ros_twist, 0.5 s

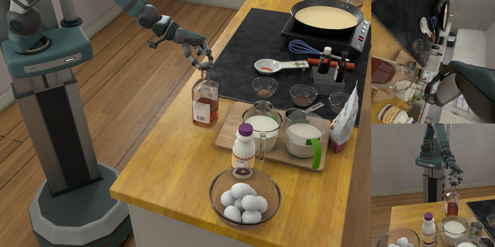R 510 482 243, 80 8 -60, -10 99 0, 16, tips 14 26 124, 15 68 125, 6 45 63. Camera 1492 -36 937, -69 31 -65, 43 90 -3

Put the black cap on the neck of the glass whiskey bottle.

twist: {linear: {x: 0.000, y: 0.000, z: 0.001}, angular: {x: 0.00, y: 0.00, z: 0.00}}
gripper: {position: 0.019}
thumb: {thumb_x: -0.002, thumb_y: -0.034, thumb_z: 0.007}
index: {index_x: -0.004, index_y: 0.032, index_z: 0.006}
middle: {middle_x: 0.000, middle_y: 0.000, middle_z: 0.000}
